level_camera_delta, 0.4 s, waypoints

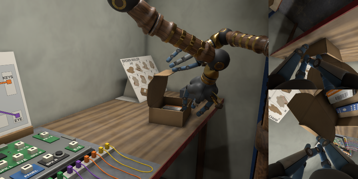R 207 134 1181, -86 50 3, -13 -16 -98, 0, tips 0 29 159, 21 7 187, -1 38 191, -32 4 190. L 270 317 1006, -15 84 52, -42 42 -81, 0, tips 0 -29 159, 32 -5 190, -1 -38 191, -34 -4 190. Base. Camera 401, 0 22 98, 100 -1 0

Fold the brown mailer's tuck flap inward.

R493517502500500500500t500500499i533496505m500497500r500500500 L499501501500500499500t500500500i500500500m500505499r504503499
